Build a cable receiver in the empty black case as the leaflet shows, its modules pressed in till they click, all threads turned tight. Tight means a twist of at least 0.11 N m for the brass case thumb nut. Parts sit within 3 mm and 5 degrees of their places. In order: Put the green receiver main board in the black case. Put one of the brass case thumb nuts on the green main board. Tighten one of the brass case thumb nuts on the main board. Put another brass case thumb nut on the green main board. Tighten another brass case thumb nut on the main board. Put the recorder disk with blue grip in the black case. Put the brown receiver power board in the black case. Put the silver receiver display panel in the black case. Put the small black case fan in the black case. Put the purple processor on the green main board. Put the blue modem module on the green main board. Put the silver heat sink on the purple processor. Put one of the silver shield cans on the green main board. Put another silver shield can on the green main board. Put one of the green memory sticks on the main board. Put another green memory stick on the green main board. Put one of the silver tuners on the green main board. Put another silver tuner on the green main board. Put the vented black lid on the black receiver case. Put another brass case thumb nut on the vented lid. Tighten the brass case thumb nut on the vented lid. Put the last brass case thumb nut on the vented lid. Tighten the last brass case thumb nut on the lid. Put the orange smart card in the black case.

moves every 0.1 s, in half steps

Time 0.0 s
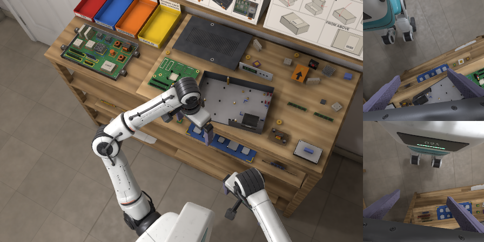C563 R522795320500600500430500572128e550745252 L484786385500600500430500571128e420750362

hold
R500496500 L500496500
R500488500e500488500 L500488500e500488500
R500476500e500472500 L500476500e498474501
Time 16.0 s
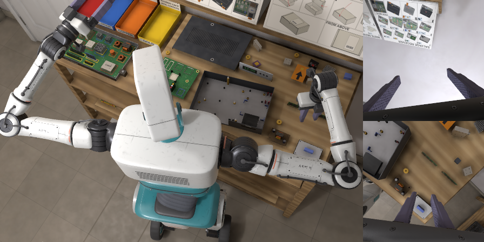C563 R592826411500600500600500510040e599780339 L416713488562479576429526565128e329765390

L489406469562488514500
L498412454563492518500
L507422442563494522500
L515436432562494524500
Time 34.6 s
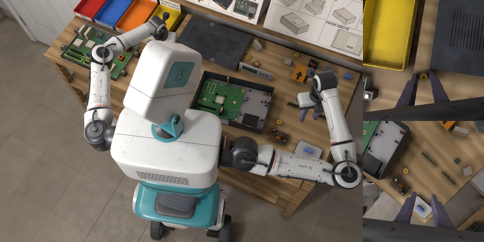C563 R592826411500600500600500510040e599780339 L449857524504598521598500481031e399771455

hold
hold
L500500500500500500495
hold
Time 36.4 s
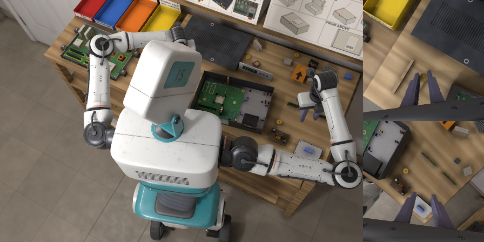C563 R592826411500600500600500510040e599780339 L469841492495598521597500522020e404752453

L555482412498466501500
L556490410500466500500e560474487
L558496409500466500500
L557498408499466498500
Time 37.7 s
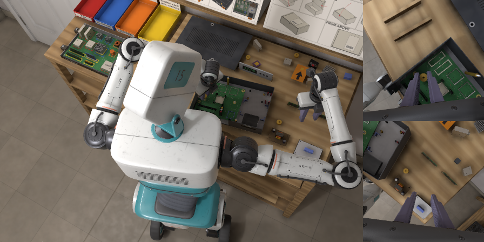C563 R592826411500600500600500510040e599780339 L492849456487598516576500564020e432751447

hold
hold
hold
L502500499
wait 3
L498510501498500501500
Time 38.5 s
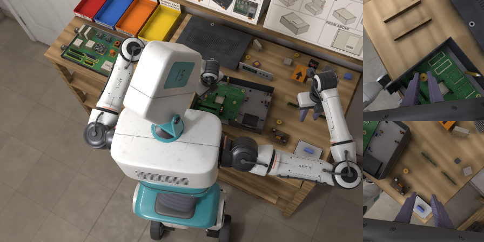C563 R592826411500600500600500510040e599780339 L492849455487598516577500564020e433751447

L498520501
L500520500
L500516500
hold
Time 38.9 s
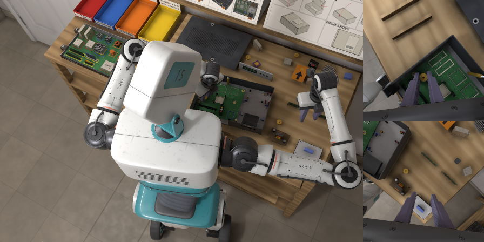C563 R592826411500600500600500510040e599780339 L492853455486598515576501564020e434754448

hold
hold
L500502500500500500510
L500502500500500500507
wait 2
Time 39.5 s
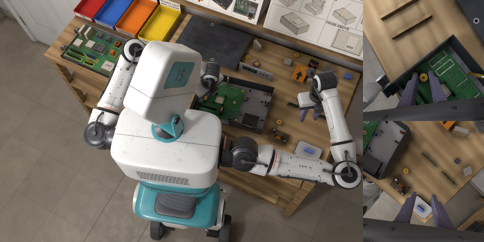C563 R592826411500600500600500510040e599780339 L492853455486598515576501564030e434754448

hold
hold
L500498500498500497500
L500494500494500495500
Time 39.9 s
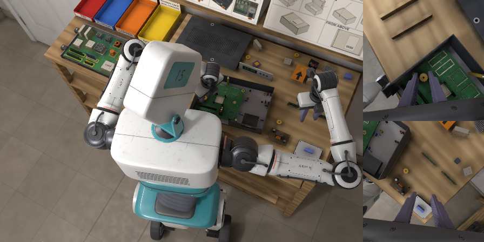C563 R592826411500600500600500510040e599780339 L492853455487598515576500564027e433754448

L502494499487500489500
L502496499481500484500
L502500499481500484500
L502504499487500489500
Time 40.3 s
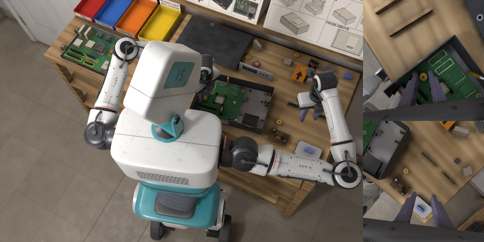C563 R592826411500600500600500510040e599780339 L492852455497600503577500564027e425756451

L500506497493500493500
hold
hold
hold
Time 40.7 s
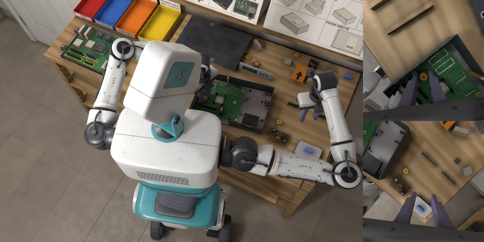C563 R592826411500600500600500510040e599780339 L492853455500600500577500564027e422758452

L500500500501496502500
L500498500500492500500
L501500502500492500500
L500500500500492500495
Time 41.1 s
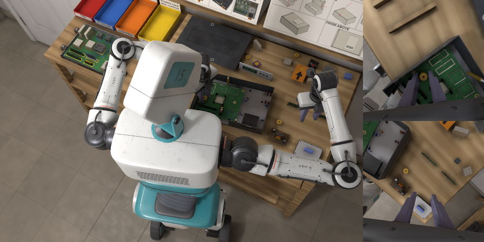C563 R592826411500600500600500510040e599780339 L492853455500600500574500568027e423757452

L500502500
hold
L500502500
hold
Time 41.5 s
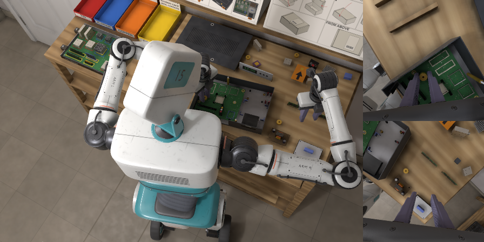C563 R592826411500600500600500510040e599780339 L492853455500600500572500569022e423757452

L500500500500500500495
L500500500
L500500500500500500495
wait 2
L500500500500546500500
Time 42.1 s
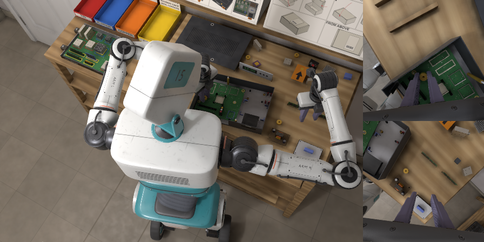C563 R592826411500600500600500510040e599780339 L492853455500600500572500569020e423757452

L500500500500590500500
L500500500500602500500
L500500500500604500500
L500500500500606500500
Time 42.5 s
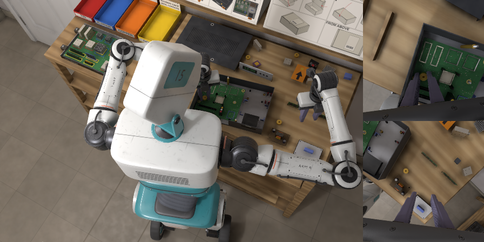C563 R592826411500600500600500510040e599780339 L492853455500600500600500502020e422761453

L500500500500606500500
L500500500500604500500e494506502
L500500500500604500500
L500500500498606501500
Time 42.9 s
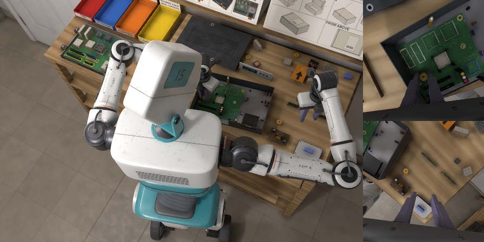C563 R592826411500600500600500510040e599780339 L492853455500600500571500429020e421763453

L498500501498606501500
L498500501499604498500
L498500501499604498500
L498500501500606500500
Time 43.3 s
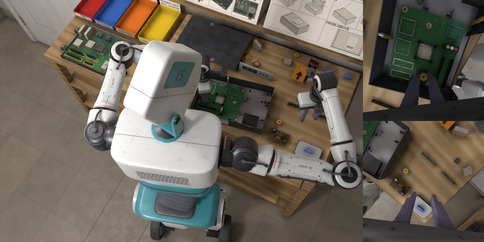C563 R592826411500600500600500510040e599780339 L492853455500600500497500400020e420766454

L498500501500606500500
L498500501500604500500e500500500
L498500501500604500500
L498500501500604500500
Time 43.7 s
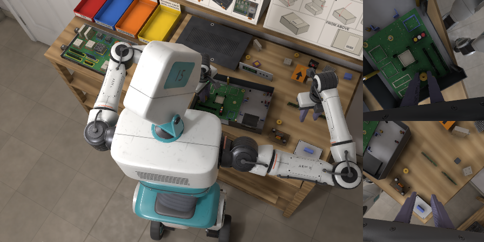C563 R592826411500600500600500510040e599781339 L492853455500600500426500433020e420767454

L498500501500604500500
L498500501500606500500
L498500501500606500500
L498500501500604500500
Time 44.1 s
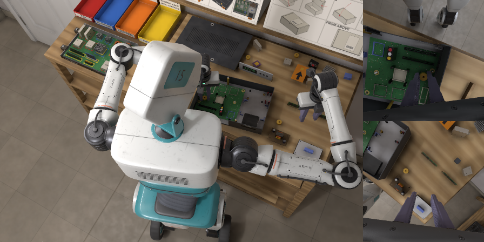C563 R592826411500600500600500510040e599780339 L492853455500600500400500507020e419769454

L498500501500604500500
L498500501500606500500
L498500501500606500500
L500500500500604500500
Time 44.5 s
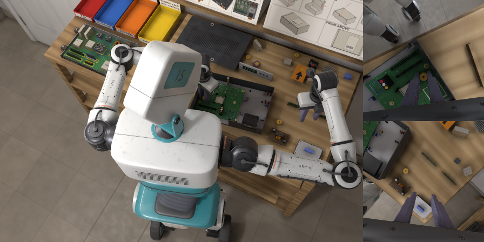C563 R592826411500600500600500510040e599780339 L492854455500600500436500577020e419770454

L500498500500598500510e500498500
L500498500500562500507
hold
hold
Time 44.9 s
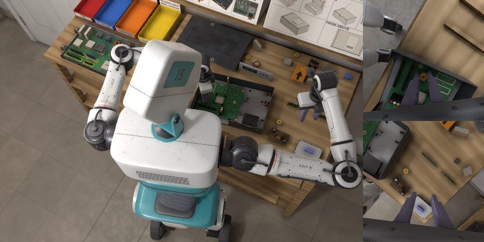C563 R592826411500600500600500510040e599780339 L492854455500600500479500598020e419770454

hold
L500500500
L500500500500492500500
L500500500500456500500
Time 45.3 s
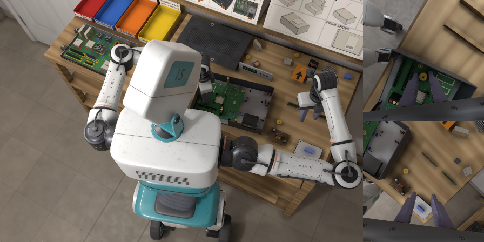C563 R592826411500600500600500510040e599780339 L492853455500600500476500597027e419770454

L500500500500416500500
L500500500500398500500
L500498500500396500500e502488499
L500498500500396500500
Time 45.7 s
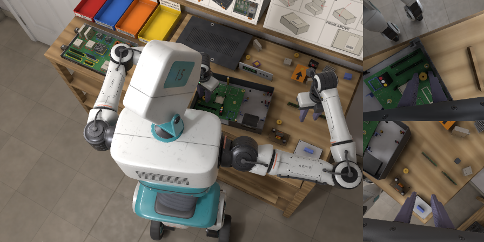C563 R592826411500600500600500510040e599780339 L492853455500600500418500558027e419769454

L502500499500394500500
L500500500500394500500
L500500500500396500500
L500500500500396500500
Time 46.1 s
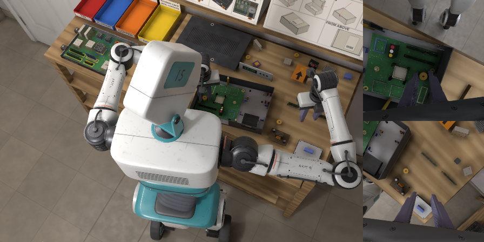C563 R592826411500600500600500510040e599780339 L492853455500600500402500481027e419768454

L500500500500394500500
L500500500500394500500
L500500500500396500500e506488498
L500500500500396500500
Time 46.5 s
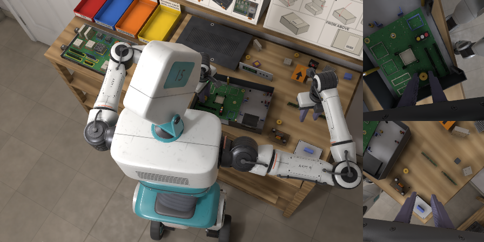C563 R592826411500600500600500510040e599780339 L492853455500600500446499416027e420766454

L500500500500394500500
L500500500500394500500
L500500500500396500500
L500500500501396502500
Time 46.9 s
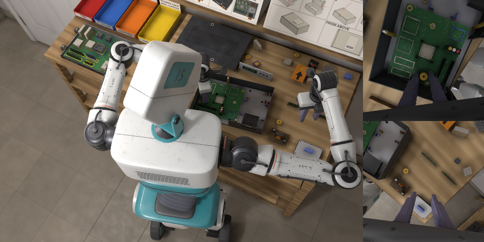C563 R592826411500600500600500510040e599781340 L492853455500600499524499403027e420764454

L500500500501394502500
L500500500500394500500
L500500500500396500500e505482497
L500500500500396500500
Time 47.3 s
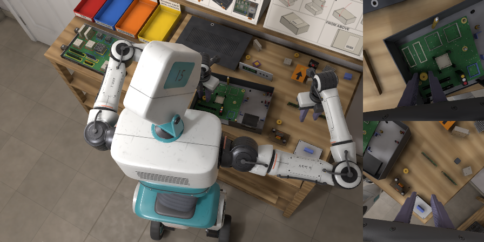C563 R592826411500600500600500510040e599780340 L492853455500600500587500451027e421762453

L502500499500396500500
L500500500500396500500
L498500501501394502500
L500500500501394502500
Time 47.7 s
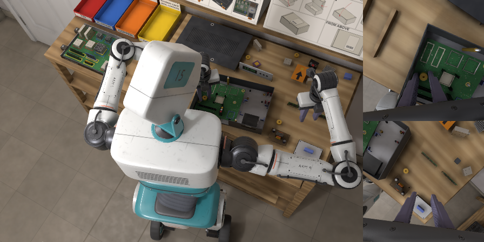C563 R592826411500600500600500510040e599780339 L492853455500600500596500529027e422759452

L500498500500402500495
L500500500500440500500
L500502500500480500500
L500502500500498500495
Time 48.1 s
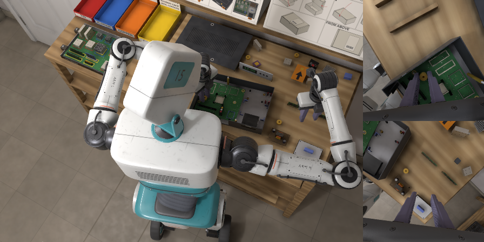C563 R592826411500600500600500510040e599780339 L492853455500600500572500569022e423757452

hold
L500502500500500500495
hold
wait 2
L500502500500546500500
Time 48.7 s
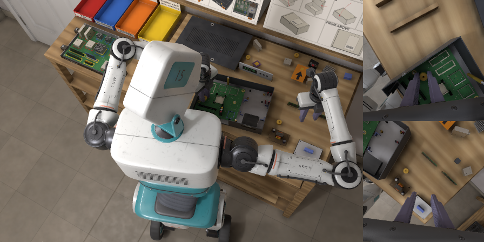C563 R592826411500600500600500510040e599780339 L492853455500600500575500566021e423757452

L500502500500592500500
L500502500500604500500
L500502500500604500500
L500502500499606498500
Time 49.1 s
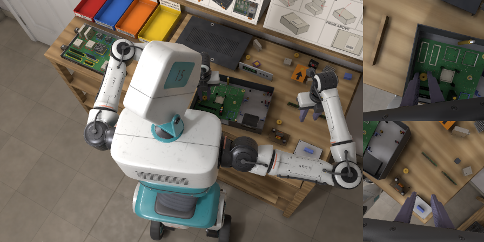C563 R592826411500600500600500510040e599780339 L492853455500600500600500493021e422760453

L500502500499606498500
L500502500500606500500
L499500498500606500500
L499500498500606500500
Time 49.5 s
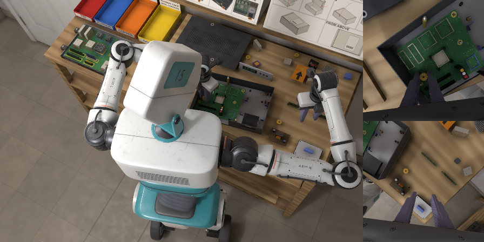C563 R592826411500600500600500510040e599780339 L492853455500600500563500422021e420763454

L497500500500606500500e498504501
L498500501498604501505
L498500501498604501500
L498500501500606500500
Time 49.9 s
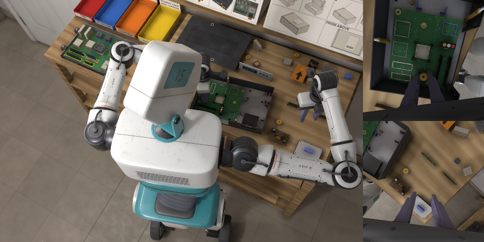C563 R592826411500600500600500510040e599780339 L492853455500600500487500401021e420765454

L498500501500606500500
L498500501500604500500
L498500501500604500500
L498500501500606500500
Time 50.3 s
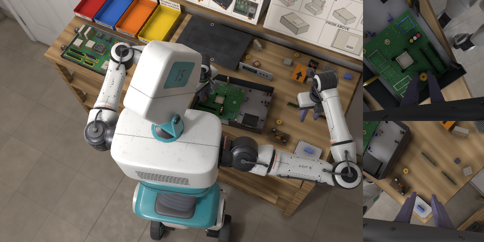C563 R592826411500600500600500510040e599780339 L492853455500600500419500441021e420767454

L498500501500606500500
L498500501500604500500
L500500503500604500500e500502500
L500500503500604500500
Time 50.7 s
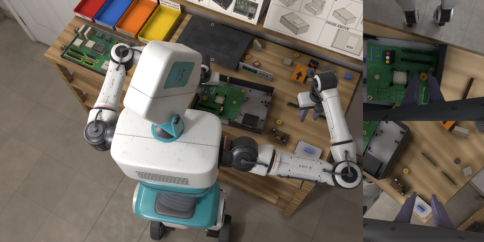C563 R592826411500600500600500510040e599780339 L492853455500600499401500517021e419769454

L500500503500604500500
L500500503500606500500
L500500503499606498500
L501500502500604497500
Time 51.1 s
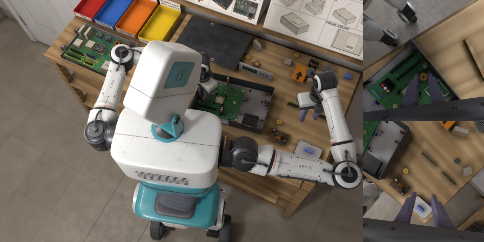C563 R592826411500600500600500510040e599780339 L492853455500600499444501583021e419770454

L501500502502598499510
L501500502500560500506
L501500502500520500500
hold
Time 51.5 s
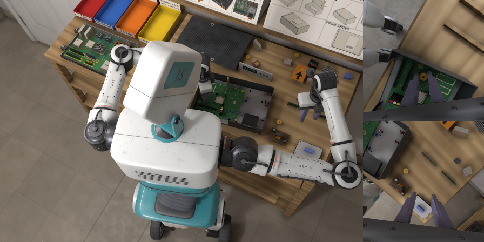C563 R592826411500600500600500510040e599780339 L492853455500600499479501598028e419771454

hold
hold
L500500497500492500500
L499500498500456500500e504490499
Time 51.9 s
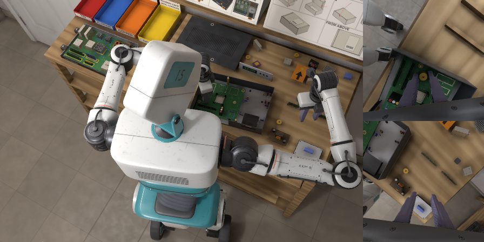C563 R592826411500600500600500510040e599780339 L492853455500600499471501596027e419771454

L500498500500416500500
L500498500500398500500
L500498500500396500500
L500500500500394500500
